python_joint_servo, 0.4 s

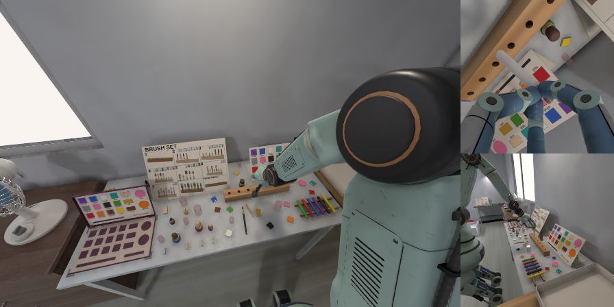R joints 4 13 131 -9 -10 -8, 486 -34 160, 60 -3 -80, 78 24 58, 2, tips 0 -4 145, 11 3 146, -10 4 146. Torso joints 255. Base. Camera 56 193 730, 73 -15 -67, -20 -98 0
arm.servo_j([0.077, 0.230, 2.280, -0.165, -0.167, -0.133])
arm.gripper.move(0.002)
arm.move_thumb(0.000, -0.004, 0.145)
arm.move_index(0.011, 0.003, 0.146)
arm.move_middle(-0.010, 0.004, 0.146)
torso.move(0.255)
base.move(0.000, 0.000, 0.000)

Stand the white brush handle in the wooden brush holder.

arm.servo_j([-0.021, 0.317, 2.373, -0.219, -0.592, 0.036])
arm.gripper.move(0.000)
arm.move_thumb(0.000, -0.001, 0.143)
arm.move_index(-0.001, -0.001, 0.140)
arm.move_middle(0.001, 0.000, 0.141)
